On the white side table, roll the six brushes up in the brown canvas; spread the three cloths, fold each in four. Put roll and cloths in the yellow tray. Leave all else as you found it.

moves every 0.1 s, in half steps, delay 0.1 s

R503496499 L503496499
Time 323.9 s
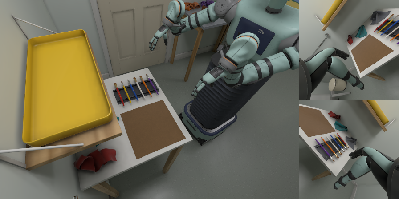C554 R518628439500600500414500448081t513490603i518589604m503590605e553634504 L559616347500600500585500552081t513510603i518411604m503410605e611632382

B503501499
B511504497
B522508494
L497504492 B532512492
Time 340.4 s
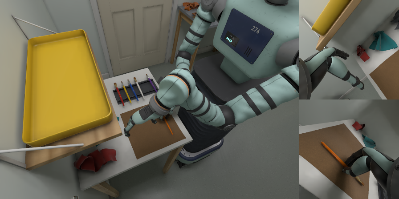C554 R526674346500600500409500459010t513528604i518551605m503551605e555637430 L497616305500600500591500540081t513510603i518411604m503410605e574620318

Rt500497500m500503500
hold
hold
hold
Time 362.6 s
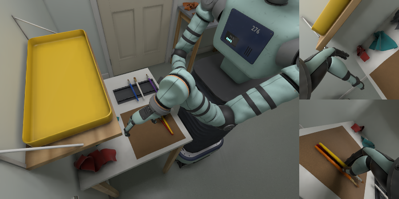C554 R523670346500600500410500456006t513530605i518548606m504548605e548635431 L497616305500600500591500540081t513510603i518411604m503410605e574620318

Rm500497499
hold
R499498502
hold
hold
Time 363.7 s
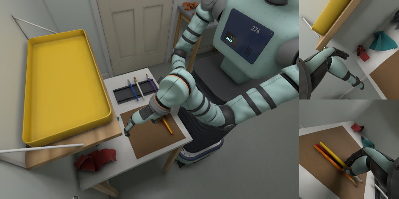C554 R522671346500600500410500456008t513528605i518549606m504549606e548635431 L497616305500600500591500540081t513510603i518411604m503410605e574620318

Rt500498500i500503500m500503500
Rt500494500i500507500m500506500
Rt500495500
hold
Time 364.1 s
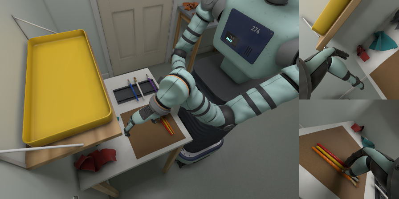C554 R522671346500600500410500456014t513526605i518552606m504553606e548635431 L497616305500600500591500540081t513510603i518411604m503410605e574620318

Ri500501500
hold
hold
hold
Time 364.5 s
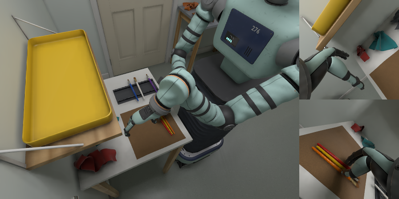C554 R522671346500600500410500456022t513522605i518556606m504556606e548635431 L497616305500600500591500540081t513510603i518411604m503410605e574620318

hold
R502492501
R502486501500502500500
R501480503
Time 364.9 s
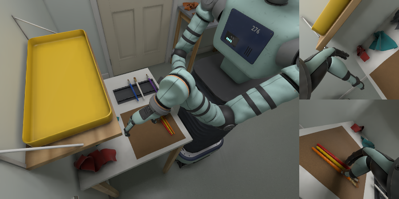C554 R522670346500600500410500457022t513522605i518556606m504557606e548635431 L497616305500600500591500540081t513510603i518411604m503410605e574620318

R501478503500502500500
R499476502499504502500
R499476502
R498478504502502501500
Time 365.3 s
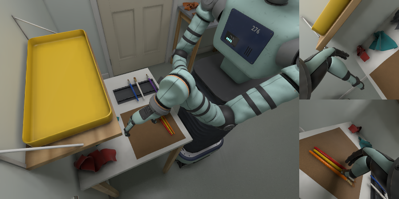C554 R522665346500600500409500459022t513522605i518556606m504557606e549635430 L497616305500600500591500540081t513510603i518411604m503410605e574620318

R497480505
R493482510
R487484516
R479486528e484496523
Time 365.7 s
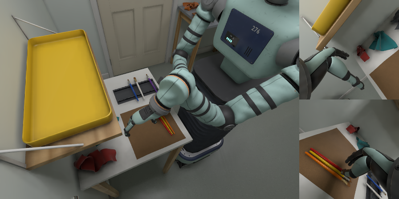C554 R521661348500600500409500459022t513522605i518556606m504557606e550635430 L497616305500600500591500540081t513510603i518411604m503410605e574620318

R470486538e479494534
R462486546e478494540
R456486552e478492545
R455488554e478488549
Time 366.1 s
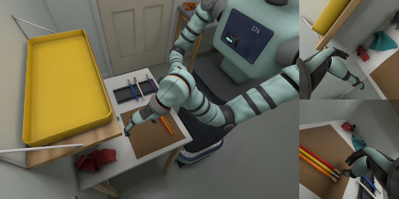C554 R513659357500600500409500459022t513522605i518556606m504557606e546634436 L497616305500600500591500540081t513510603i518411604m503410605e574620318

R454490556e478486549
R455492554e478486549
R457494550e479484546
R458496548e482482545
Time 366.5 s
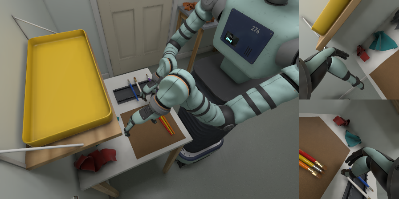C554 R503658369500600500409500459022t513522605i518556606m504557606e541632448 L497616305500600500591500540081t513510603i518411604m503410605e574620318

R458500548e483480543
R457502550e485478544
R454504551e485476544
R454504551
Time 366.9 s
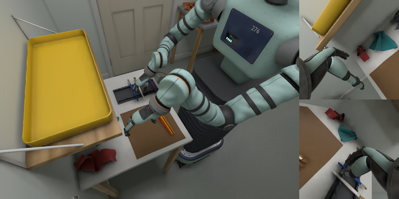C554 R493658379500600500409500459022t513522605i518556606m504557606e538627458 L497616305500600500591500540081t513510603i518411604m503410605e574620318

R457506550
R460508545
R465508538
R477508529
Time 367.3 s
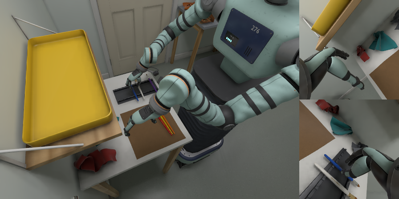C554 R483660390500600500409500459022t513522605i518556606m504557606e535622467 L497616305500600500591500540081t513510603i518411604m503410605e574620318

R486510520
R493512510
R500514504
R501518503
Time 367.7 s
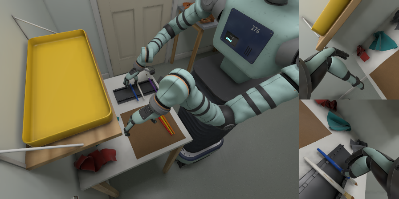C554 R479664394500600500409500459022t513522605i518556606m504557606e535621470 L497616305500600500591500540081t513510603i518411604m503410605e574620318

R501520503
R502518501
R502516501
R502512501
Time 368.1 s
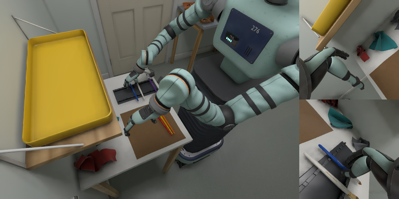C554 R479668394500600500409500459022t513522605i518556606m504557606e536622469 L497616305500600500591500540081t513510603i518411604m503410605e574620318

R502508501
hold
hold
Rt500505500i500495500m500497500
Rt500507500i500493500m500494500
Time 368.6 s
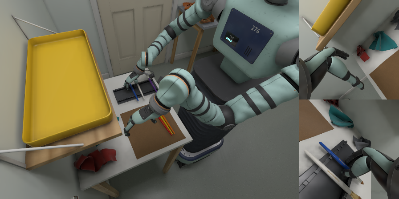C554 R479670395500600500409500459022t513522605i518556606m504557606e537622469 L497616305500600500591500540081t513510603i518411604m503410605e574620318

Ri500493500
Rt500506499i500493499m500494499
Rt500506499i500493499m500494499
Rt500501499i500498499
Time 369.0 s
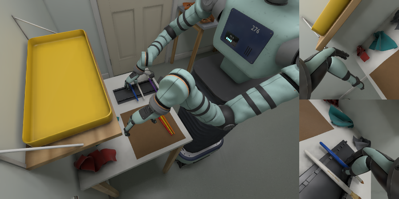C554 R479670395500600500409500459010t513528605i518550606m504551605e537622469 L497616305500600500591500540081t513510603i518411604m503410605e574620318

Rt500505499i499496499m500500499
Rt501510497i499494498m500499499
Rt501514496i499492497m500499499
Rm500497499
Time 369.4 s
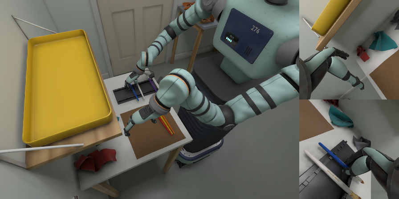C554 R479670395500600500409500459008t512528605i518548606m504550605e537622469 L497616305500600500591500540081t513510603i518411604m503410605e574620318

Ri499491497m500496499
hold
hold
hold
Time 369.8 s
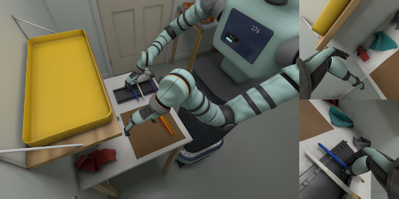C554 R479670395500600500409500459007t512529605i517548606m503549605e537622469 L497616305500600500591500540081t513510603i518411604m503410605e574620318

R503490499
R503484499
R503476499
R503472499
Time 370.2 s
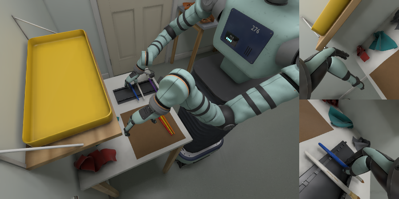C554 R479669395500600500409500459007t512529605i517548606m503549605e537622469 L497616305500600500591500540081t513510603i518411604m503410605e574620318

R504470497
R504470497
R503474495
R503478495
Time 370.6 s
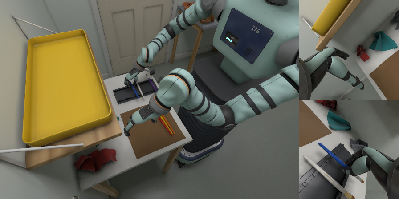C554 R480663394500600500409500459007t512529605i517548606m503549605e536621470 L497616305500600500591500540081t513510603i518411604m503410605e574620318

R510484489
R518486482e494502490
R528488471
R538488461
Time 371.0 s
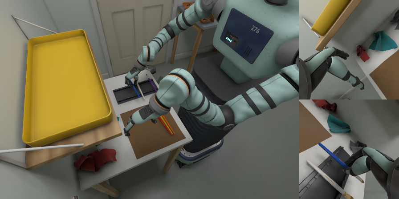C554 R481660392500600500409500459007t512529605i517548606m503549605e535621469 L497616305500600500591500540081t513510603i518411604m503410605e574620318

R546490449
R550490444
R555492443
R555492443
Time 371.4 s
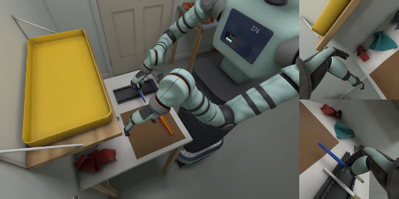C554 R490658382500600500409500459007t512529605i517548606m503549605e536626461 L497616305500600500591500540081t513510603i518411604m503410605e574620318

R552494445
R550496449e512514454
R548498453
R547500454498498499500
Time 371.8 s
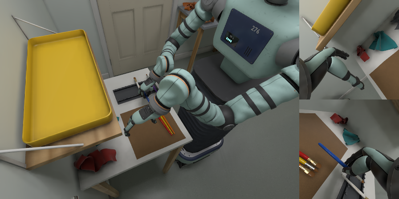C554 R502658369500600501409500459007t512529605i517548606m503549605e540631450 L497616305500600500591500540081t513510603i518411604m503410605e574620318

R549504451
R549506451
R550508453
R550510453e517508457
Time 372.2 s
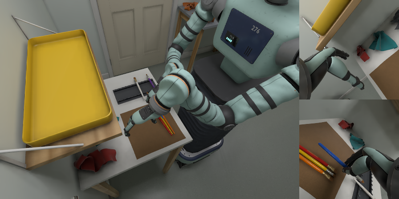C554 R512659359500600500409500459007t512529605i517548606m503549605e545634440 L497616305500600500591500540081t513510603i518411604m503410605e574620318

R543510459e512504463
R536510464e513502469
R529512474e510500476
R520514483
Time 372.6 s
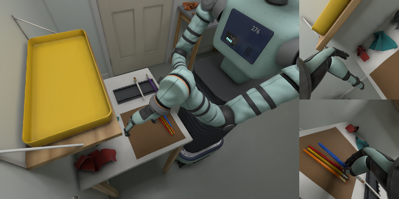C554 R521662349500600500409500459007t512529605i517548606m503549605e549635432 L497616305500600500591500540081t513510603i518411604m503410605e574620318

R512512490
R504512496
R504516497
R503516499
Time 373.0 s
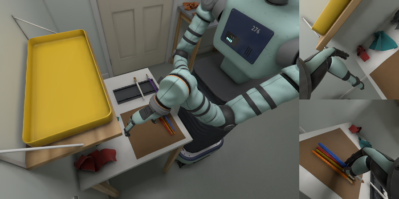C554 R524665346500600500409500459007t512529605i517548606m503549605e550635430 L497616305500600500591500540081t513510603i518411604m503410605e574620318

R503516499
R503514499
R503510499
R500506500
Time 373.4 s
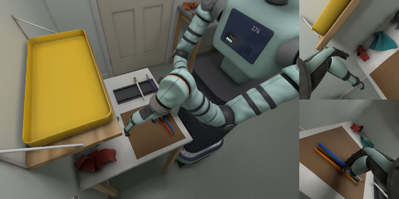C554 R524669346500600500409500459007t512529605i517548606m503549605e550635430 L497616305500600500591500540081t513510603i518411604m503410605e574620318

R500502500
hold
hold
Rt502509498i500494498m500497499
Rt501503499i500498499m500499499
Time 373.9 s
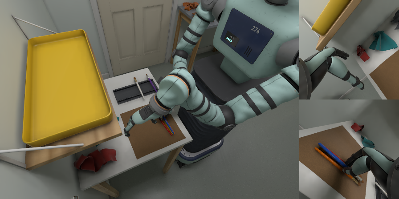C554 R524671345500600500409500459007t512529605i517548606m503549605e550635430 L497616305500600500591500540081t513510603i518411604m503410605e574620318

Rt500499500i500501500m500501500
Rt500499500i500501500m500502500
Rt500498500i500502500m500502500
Rt500498500i500502500m500503500
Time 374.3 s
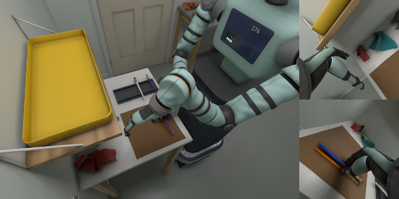C554 R524671345500600500409500459010t512527605i517549606m503550605e550635430 L497616305500600500591500540081t513510603i518411604m503410605e574620318

Rt500495500i500507500m500505500
Rm500505500
hold
Rt500499499i500502499
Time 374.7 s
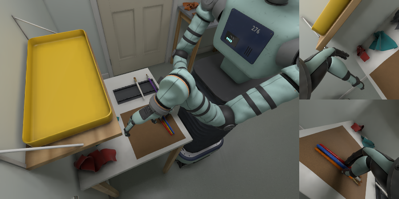C554 R524671345500600500409500459019t512523605i517555606m503555605e550635430 L497616305500600500591500540081t513510603i518411604m503410605e574620318

Ri500500499
hold
hold
hold
R501492503
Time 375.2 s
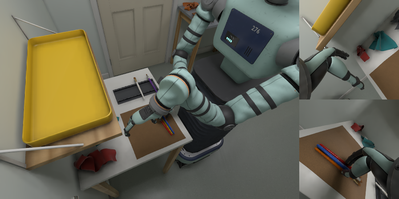C554 R524671345500600500409500459021t512522604i518556605m503556605e550635430 L497616305500600500591500540081t513510603i518411604m503410605e574620318

R501486503
R501480503
R501478503502502501500
R501476503e496498494
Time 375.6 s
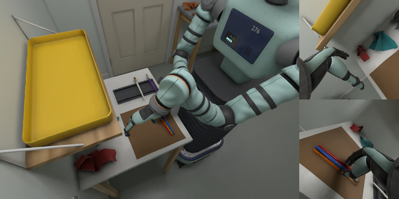C554 R524668346500600500409500459021t512522604i518556605m503556605e550635430 L497616305500600500591500540081t513510603i518411604m503410605e574620318

R499476502
R498478504
R498478504
R495482511
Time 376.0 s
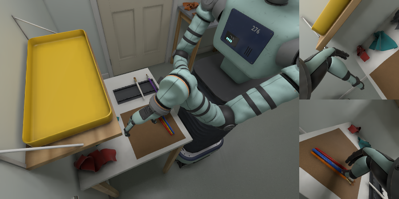C554 R523663346500600500409500460021t512522604i518556605m503556605e550635429 L497616305500600500591500540081t513510603i518411604m503410605e574620318

R488484519
R482484531
R475486541
R468486551e482496545
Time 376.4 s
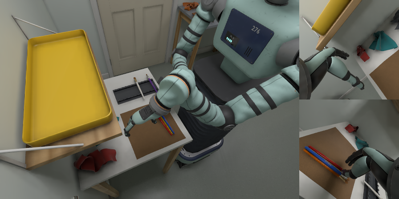C554 R520660351500600500409500459021t512522604i518556605m503556605e549635432 L497616305500600500591500540081t513510603i518411604m503410605e574620318

R464488558e478492554
R463490560e481490555
R462490562e483490556
R464492558e484488555
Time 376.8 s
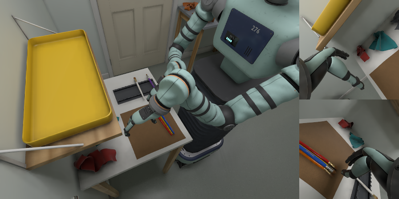C554 R512658364500600500409500459021t512522604i518556605m503556605e546634443 L497616305500600500591500540081t513510603i518411604m503410605e574620318

R466494555e485484553
R466496555
R467500553
R464502554
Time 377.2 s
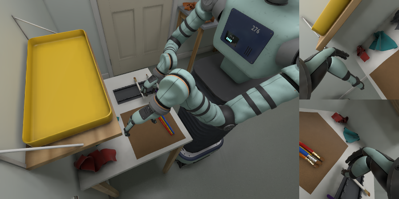C554 R504658377500600500409500459021t512522604i518556605m503556605e543631456 L497616305500600500591500540081t513510603i518411604m503410605e574620318

R463504555
R463506555
R464506554
R470508547e492474543
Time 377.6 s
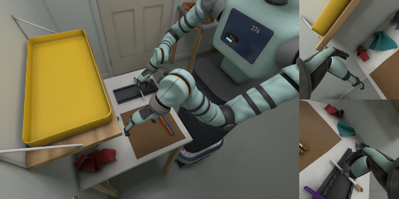C554 R495659389500600500409500459021t512522604i518556605m503556605e541626467 L497616305500600500591500540081t513510603i518411604m503410605e574620318

R475508541
R480508530
R487510521
R495512511
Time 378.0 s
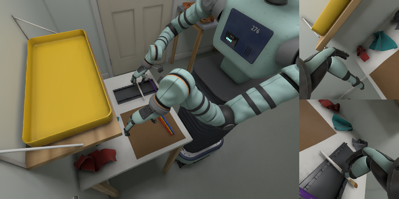C554 R490662397500600500409500459021t512522604i518556605m503556605e540621475 L497616305500600500591500540081t513510603i518411604m503410605e574620318

R500514504
R503518504
R501520503
R502518501
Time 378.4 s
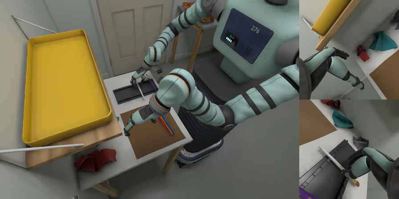C554 R489666399500600500409500459021t512522604i518556605m503556605e541621476 L497616305500600500591500540081t513510603i518411604m503410605e574620318

R502516501
R502512501
R503508499
hold
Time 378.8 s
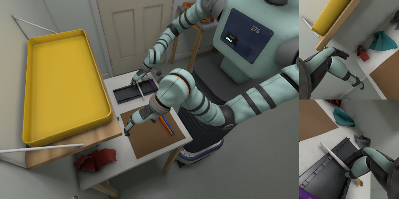C554 R489670399500600500409500459021t512522604i518556605m503556605e542622476 L497616305500600500591500540081t513510603i518411604m503410605e574620318

hold
Rt501502500i500498500m500497500
Rt501504500i500496500m500495500
Ri500496500m500495500
Rt500504500i500495500m500494500
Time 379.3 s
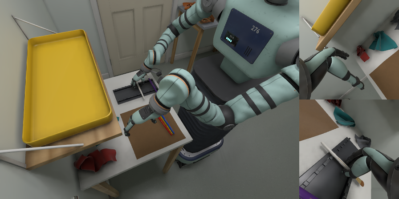C554 R489670399500600500409500459016t513524604i517554605m503553605e542622475 L497616305500600500591500540081t513510603i518411604m503410605e574620318

Rt500503500i500495500m500494500
Rt500503500i500495500m500494500
Rt500503500i500495500m500494499
Rt500499500i500495500m500500499
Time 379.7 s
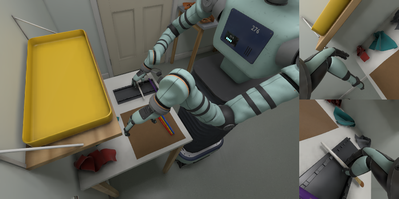C554 R489670399500600500409500459008t513527604i518548605m503547606e542622476 L497616305500600500591500540081t513510603i518411604m503410605e574620318

Rt500503499i500498499m500498499
Rt500508498i500497498m500497499
Rt501513496i500495497m500495498
hold
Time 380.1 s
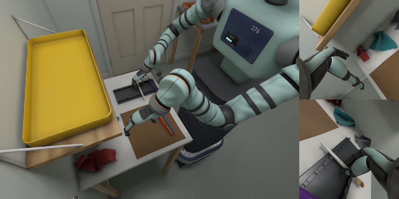C554 R489670399500600500409500459007t513527604i518547605m503546606e542622476 L497616305500600500591500540081t513510603i518411604m503410605e574620318

Ri499494498m501495498
hold
hold
hold
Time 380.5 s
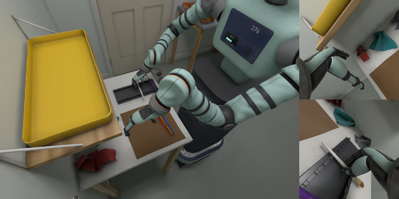C554 R489670399500600500409500459006t513528604i517547605m504546606e542622476 L497616305500600500591500540081t513510603i518411604m503410605e574620318

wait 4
R501490498
R502482496
R504476497
R503472499
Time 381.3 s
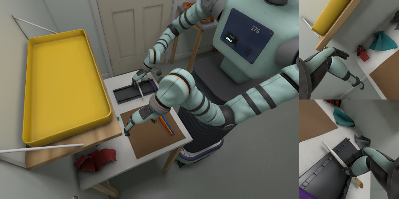C554 R489669399500600500409500459006t513528604i517547605m504546606e542622475 L497616305500600500591500540081t513510603i518411604m503410605e574620318

R504470497
R504470497
R504474497
R504478493
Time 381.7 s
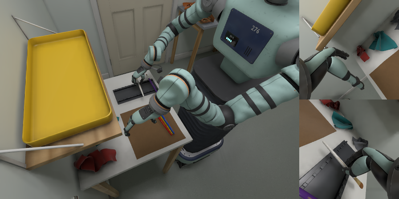C554 R489663398500600500409500460006t513528604i517547605m504546606e541621476 L497616305500600500591500540081t513510603i518411604m503410605e574620318

R508484488501500498500
R513486479502498496500
R520488465502498496500
R527488455503496495500e483510462
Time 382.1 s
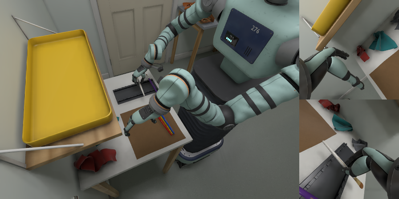C554 R490660396501600501409501459006t513528604i517547605m504546606e540622474 L497616305500600500591500540081t513510603i518411604m503410605e574620318

R534490445504496491500
R535490439505496489500
R537490436505496489500
R539492435505494489500
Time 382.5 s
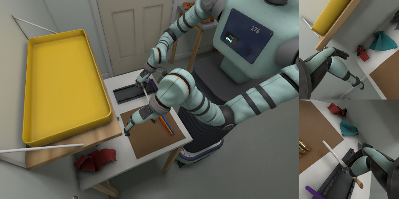C554 R497658384507600504410508457006t513528604i517547605m504546606e537625463 L497616305500600500591500540081t513510603i518411604m503410605e574620318

R538494438504494491500
R535494444503496490500
R531496446504496491500t500510497m500494497
R531500446504496491500
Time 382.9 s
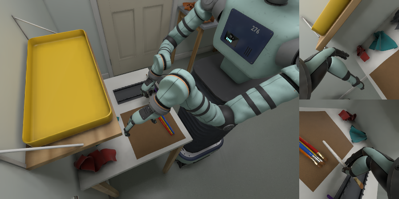C554 R505657371515599508413517454006t513528604i517547605m504546606e536628449 L497616305500600500591500540081t513510603i518411604m503410605e574620318

R534502445504496491500
R535504444505494489500e496496440
R535506444505494489500
R533506447504496491500
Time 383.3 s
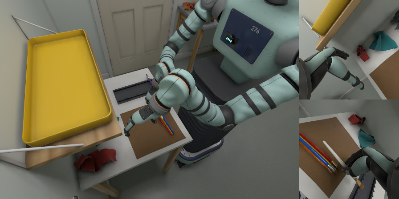C554 R512659358522597513416525451006t513528604i517547605m503546605e536629435 L497616305500600500591500540081t513510603i518411604m503410605e574620318

R530508453504496493500e491488455
R527508460504496493500e479478465
R517508470503498495500e481480475
R512510481e486486484
